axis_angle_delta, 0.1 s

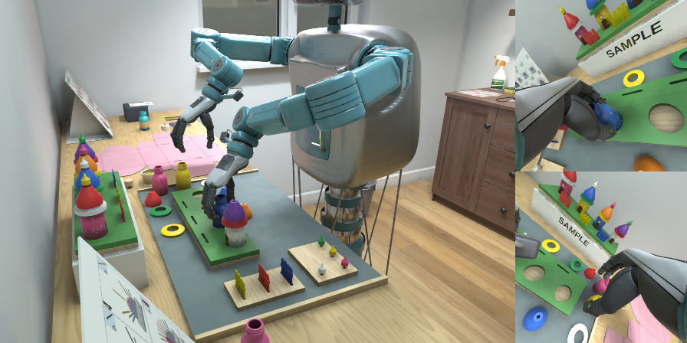R 488 -38 169, 1 1 -100, 100 -1 1, 62, tips 15 8 125, 21 85 125, 4 85 125. L 493 179 71, 1 -2 -100, -86 -52 0, 44, tips 14 -16 124, 21 -75 126, 4 -76 125. Base. Camera 753 1012 520, -37 -85 -37, -92 40 -1

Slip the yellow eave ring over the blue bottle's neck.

right position: 0.0 0.0 0.0; thumb: 0.0 0.0 0.0; index: 0.0 0.0 0.0
left position: 0.0 0.0 1.1; gripper: 6.2; thumb: 0.1 0.8 0.0; index: 0.0 -1.0 0.0; middle: 0.0 -0.9 0.0
